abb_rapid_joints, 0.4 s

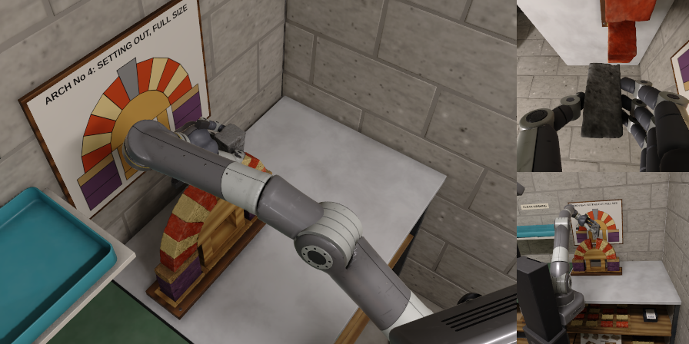R joints -34 42 5 49 -97 126 -34, 692 212 443, 31 -70 -64, 92 40 1, 46, tips 0 -36 175, 30 34 178, 0 34 178, -30 34 178. Torso joints 734. Base. Camera -118 476 1376, 59 -25 -77, -40 -92 -1
MoveAbsJ [-34.2,41.6,5.5,48.7,-97.0,125.7,-34.3], vmax, fine, tool0;
g_MoveTo 46.2;
Set_thumb [0.0,-35.6,175.4];
Set_index [30.3,33.9,178.1];
Set_middle [0.0,33.9,177.9];
Set_ring [-30.3,33.9,177.9];
Set_torso [733.9];
Set_base [0.0,0.0,0.0];

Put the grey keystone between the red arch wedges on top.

MoveAbsJ [-35.8,45.8,10.2,49.9,-99.9,121.9,-29.3], vmax, fine, tool0;
g_MoveTo 31.5;
Set_thumb [0.0,-13.8,169.3];
Set_index [30.3,21.2,175.1];
Set_middle [0.0,22.3,175.6];
Set_ring [-30.3,21.2,174.9];
